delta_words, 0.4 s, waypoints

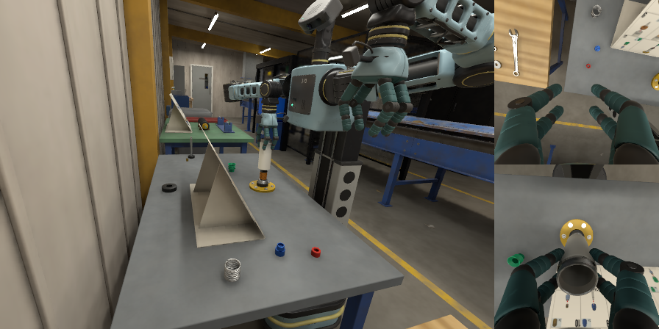R 92 209 910, 0 100 -1, 33 -1 -94, 34, tips 19 -24 131, 19 26 131, -19 25 131, -19 -23 131. L 233 49 428, 0 100 0, -44 0 90, 41, tips 19 28 131, 19 -29 131, -19 -28 131, -19 28 131. Base. Camera 401, 2 31 95, 100 -6 0

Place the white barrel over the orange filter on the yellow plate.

R down 33 near 1 close 15t500516495i500475491m500476491r500522491 L right 0 close 1t500500500i500500500m500500500r500500500 B500500500
